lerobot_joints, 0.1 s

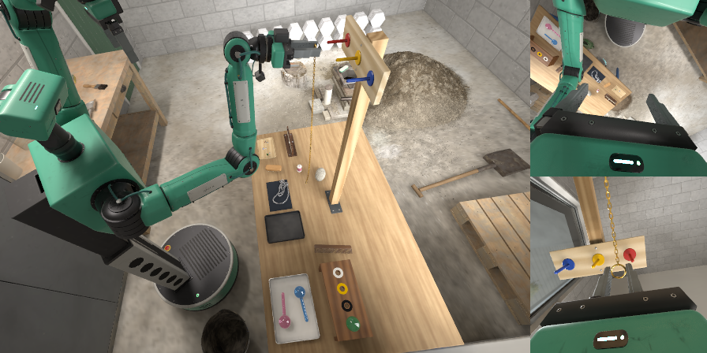R joints 76 5 -6 92 -29 -93 12, 735 -360 1570, 81 -56 -17, 56 83 -1, 27. L joints 160 8 -103 73 -22 109 -111, 346 -34 1631, 0 0 -100, 0 100 0, 110. Torso joints 771. Camera 234 -788 1939, 30 47 -83, 75 -66 -11
{"right_j1.pos": 76.0, "right_j2.pos": 5.1, "right_j3.pos": -6.3, "right_j4.pos": 92.2, "right_j5.pos": -28.8, "right_j6.pos": -93.2, "right_j7.pos": 11.8, "right_grip.pos": 24, "left_j1.pos": 160.2, "left_j2.pos": 7.9, "left_j3.pos": -102.8, "left_j4.pos": 73.0, "left_j5.pos": -22.4, "left_j6.pos": 108.7, "left_j7.pos": -111.0, "left_grip.pos": 100, "t1.pos": 770.6}

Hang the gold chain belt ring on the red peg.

{"right_j1.pos": 76.8, "right_j2.pos": 3.7, "right_j3.pos": -7.4, "right_j4.pos": 88.5, "right_j5.pos": -29.9, "right_j6.pos": -91.2, "right_j7.pos": 14.0, "right_grip.pos": 0, "left_j1.pos": 160.2, "left_j2.pos": 7.9, "left_j3.pos": -102.8, "left_j4.pos": 73.0, "left_j5.pos": -22.3, "left_j6.pos": 108.7, "left_j7.pos": -111.0, "left_grip.pos": 100, "t1.pos": 770.6}
